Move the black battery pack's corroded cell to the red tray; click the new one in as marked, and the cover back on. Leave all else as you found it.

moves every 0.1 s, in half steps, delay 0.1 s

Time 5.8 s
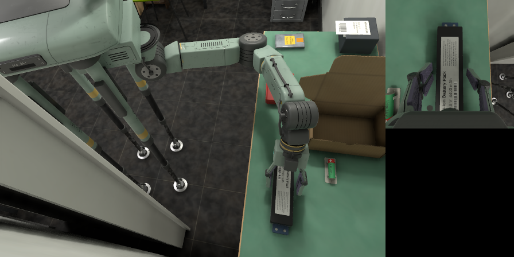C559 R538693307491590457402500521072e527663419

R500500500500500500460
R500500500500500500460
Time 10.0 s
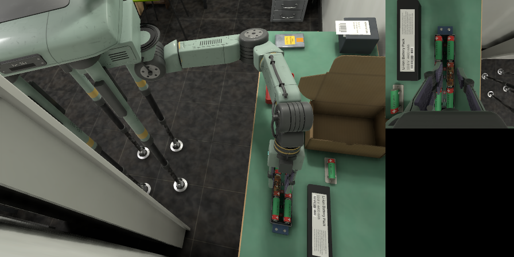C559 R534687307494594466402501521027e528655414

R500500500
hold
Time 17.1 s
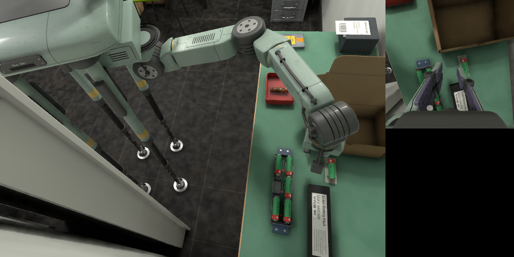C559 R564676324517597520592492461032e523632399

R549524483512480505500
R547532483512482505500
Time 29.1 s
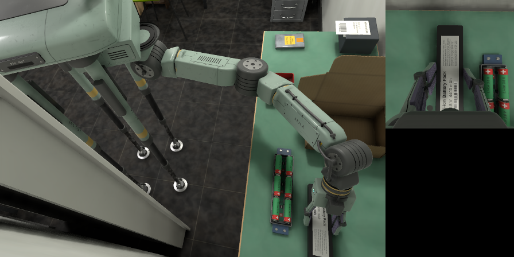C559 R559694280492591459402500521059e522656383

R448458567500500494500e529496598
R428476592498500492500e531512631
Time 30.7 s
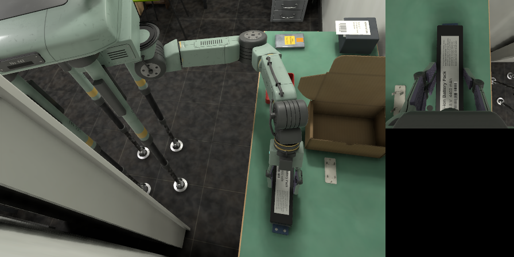C559 R538692308499591458403508521059e527662420

R508502500
R508502498501500502500
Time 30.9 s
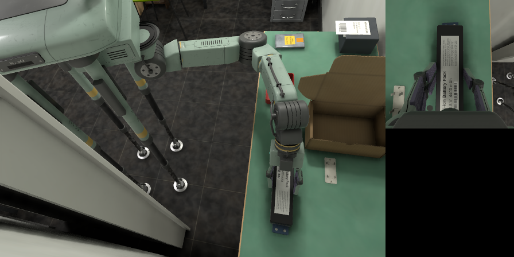C559 R538692308498591458403508521059e527662420

R506504498502500506500
R506508498502500508500
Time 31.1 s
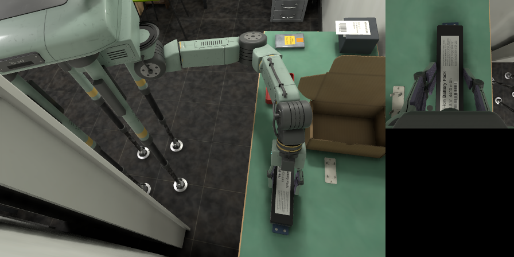C559 R538692308496591458402505521059e527662419

R504510499502500508500
hold
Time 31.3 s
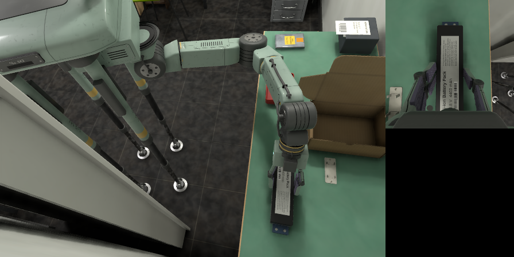C559 R538693307492591459402501521059e527663418

hold
R500510500
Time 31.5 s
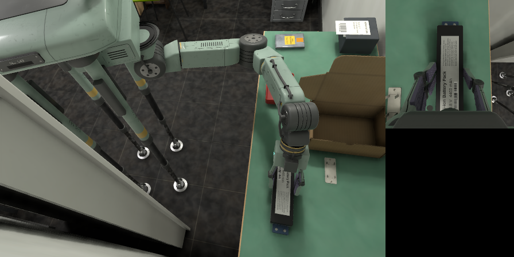C559 R539693307492591460402500521059e527663417

R500518500
R500524500
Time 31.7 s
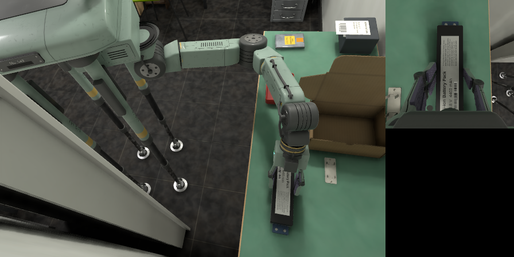C559 R539693307491591459402500521059e527664417

R500530500
R500530500
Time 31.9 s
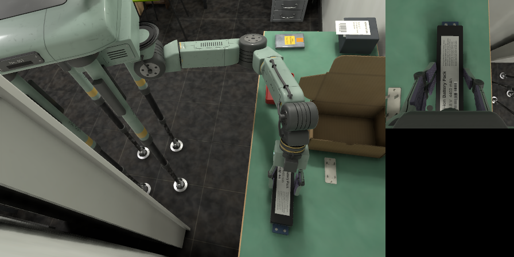C559 R538694308492591458402501521059e527664418

hold
R500516500
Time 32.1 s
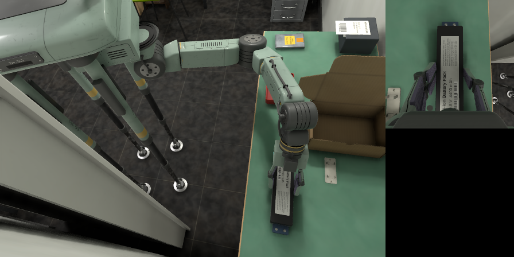C559 R538694308492590458402501521059e527664418

R500506500
R500500500
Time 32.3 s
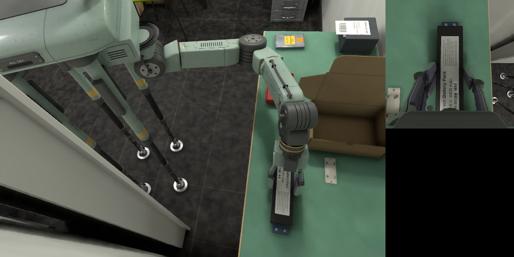C559 R538694308492590458402501521059e527664418

R500496500
hold
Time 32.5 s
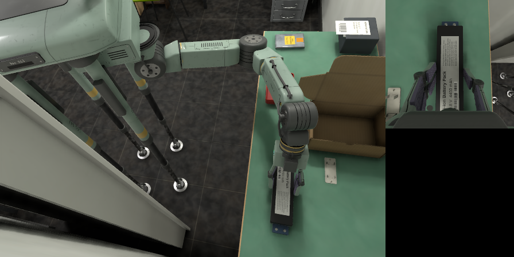C559 R538694307492591459402501521059e527664418

hold
R500500500500500500500
hold
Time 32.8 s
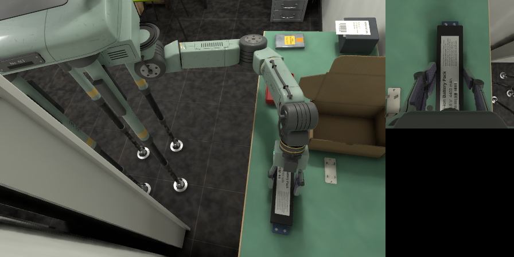C559 R538694307492591459402501521059e527664418

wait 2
R500500500500500500521
hold
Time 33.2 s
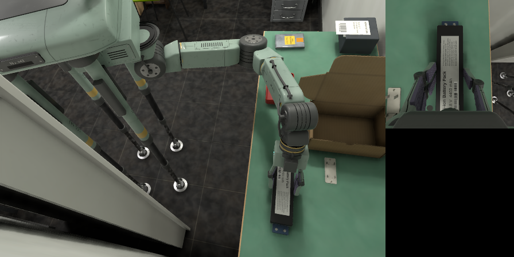C559 R538694307492591459402501521059e527664418

hold
hold
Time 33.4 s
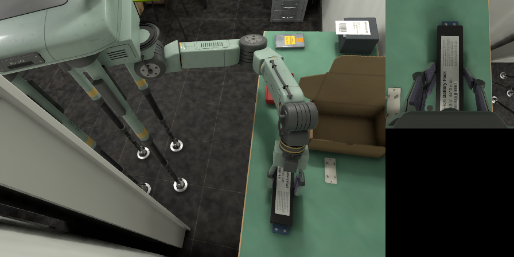C559 R538694307492591459402501521069e527664418

hold
hold
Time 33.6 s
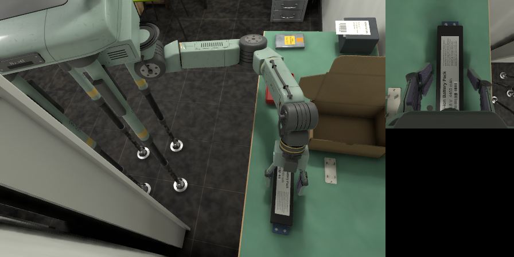C559 R538694307492591459402501521080e527664418

R500492500
R500468500
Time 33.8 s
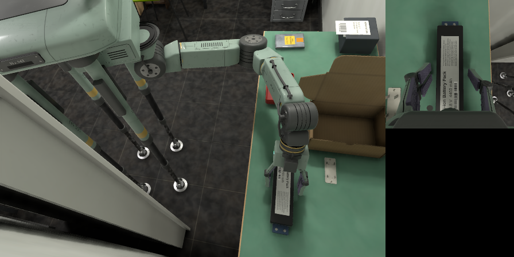C559 R538693307492591459402501521080e527664418

R495440506503500501500
R486416517
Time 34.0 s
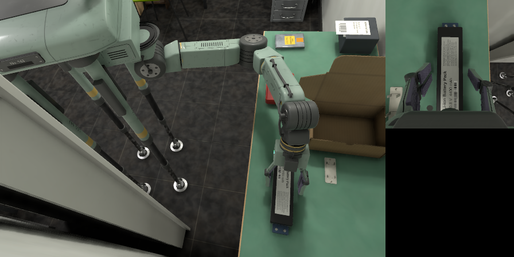C559 R538691308492591459402501521080e527663417

R472404532e502450518
R454410548e498454540
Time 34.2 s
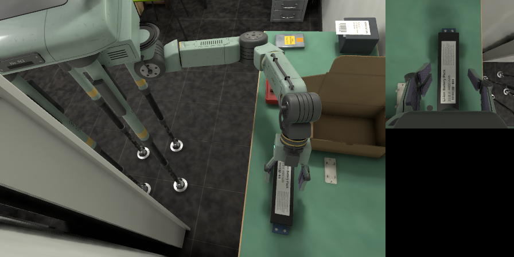C559 R537682309491591460402500521080e528658417

R446430555500500500500
R453456550
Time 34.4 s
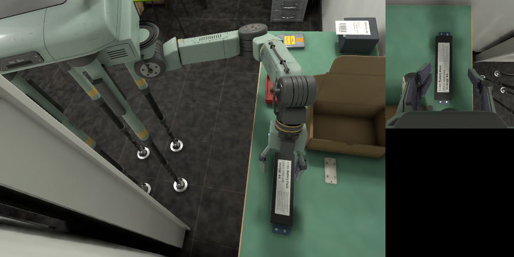C559 R531670316492591460402501521080e527652423

R466472538
R477486522
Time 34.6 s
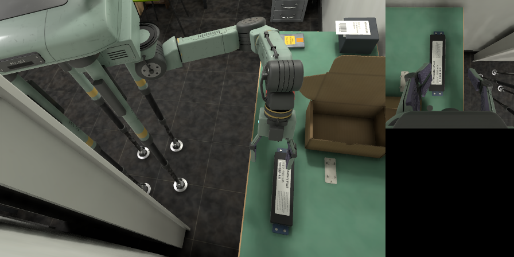C559 R526666321492591460402501521080e527651427

R489494512
R495500504
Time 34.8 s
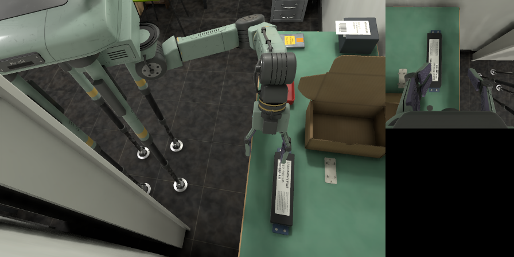C559 R524664322492591460402501521080e527651427

hold
hold
